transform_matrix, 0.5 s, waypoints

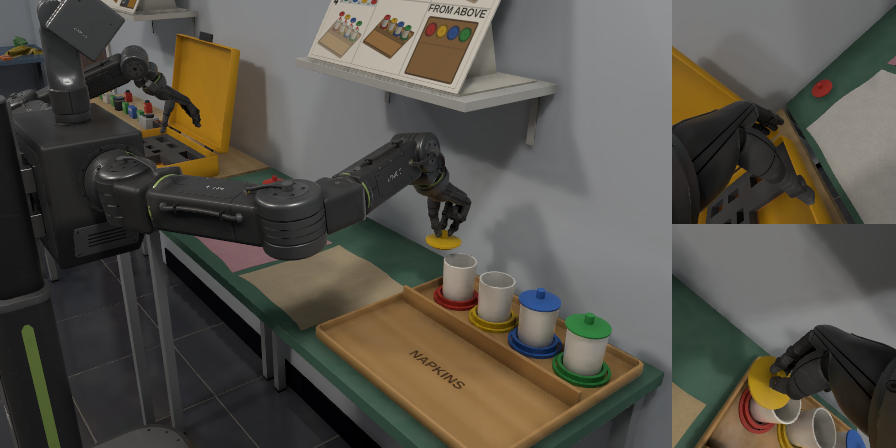R 585 -414 134, 0 0 -100, 100 0 0, 4, tips 13 28 104, 20 42 106, 5 48 106, -9 36 47, -18 35 43. L 415 404 182, 0 0 -100, -100 0 0, 81, tips 13 10 103, 18 -89 104, 3 -90 105, -11 -90 102, -24 -88 86. Base. Camera -230 -1193 645, 53 74 -41, 81 -59 0
right matrix: 0.002 1.000 0.001 0.585 1.000 -0.002 0.004 -0.414 0.004 0.001 -1.000 0.134; gripper: 0.004; thumb: 0.013 0.028 0.104; index: 0.020 0.042 0.106; middle: 0.005 0.048 0.106; ring: -0.009 0.036 0.047; little: -0.018 0.035 0.043
left matrix: 0.000 -1.000 -0.002 0.415 -1.000 0.000 0.000 0.404 0.000 0.002 -1.000 0.182; gripper: 0.081; thumb: 0.013 0.010 0.103; index: 0.018 -0.089 0.104; middle: 0.003 -0.090 0.105; ring: -0.011 -0.090 0.102; little: -0.024 -0.088 0.086
base: 0.000 0.000 0.000

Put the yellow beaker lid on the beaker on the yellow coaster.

right matrix: 0.004 1.000 0.004 0.585 1.000 -0.004 0.000 -0.516 0.000 0.004 -1.000 0.134; gripper: 0.000; thumb: 0.014 0.040 0.101; index: 0.019 0.037 0.104; middle: 0.005 0.041 0.102
left matrix: 0.000 -1.000 -0.002 0.415 -1.000 0.000 0.001 0.404 -0.001 0.002 -1.000 0.182
